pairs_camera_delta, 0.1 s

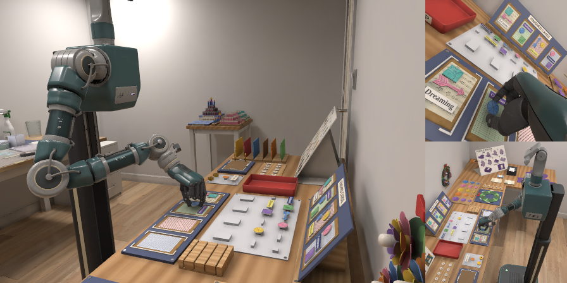R -57 202 984, 12 98 18, 93 -4 -37, 13, tips 15 27 124, 15 66 125, 7 44 66, -10 42 60, -21 41 54. Base. Camera 420, -4 -98 -21

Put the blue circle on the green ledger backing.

position x=+0 y=+0 z=+0 grip=+2 thumb thumb_x=+0 thumb_y=-1 thumb_z=+0 index index_x=+0 index_y=+1 index_z=+0 middle middle_x=+0 middle_y=+1 middle_z=-1 ring ring_x=+0 ring_y=+0 ring_z=-1 little little_x=+0 little_y=+0 little_z=-1
